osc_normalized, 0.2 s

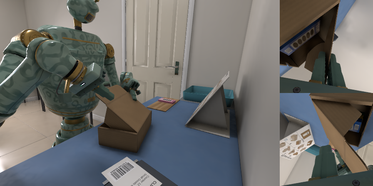R 455 -222 200, 34 69 -63, -84 -8 -54, 0. L 447 -24 133, 58 -72 -38, 58 4 81, 7. Base. Camera 735 -601 328, -39 89 -24, 91 41 2

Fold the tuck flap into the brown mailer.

[-0.102, 0.200, 0.052, -0.139, 0.160, -0.048, 1.00, 0.000, 0.000, 0.000, 0.000, 0.000, 0.000, 0.88, 0.000, 0.000, 0.000]
